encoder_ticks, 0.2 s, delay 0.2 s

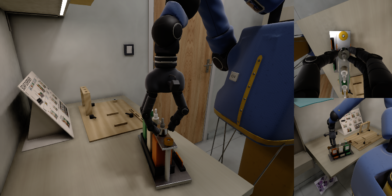R joints 147 -8 -129 111 -26 37 -147, 576 201 171, 0 0 -100, 100 -3 0, 27, tips 0 -25 176, 15 24 178, -15 25 178. Torso joints 555. Base. Camera 701 615 401, -17 -93 -31, -98 18 0
3716,1957,578,3313,1747,2473,374,27,0,-25,176,15,24,178,-15,25,178,555,0,0,2048

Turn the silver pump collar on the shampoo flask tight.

3681,1977,619,3308,1669,2464,674,8,0,0,165,15,1,170,-15,5,170,556,0,0,2048
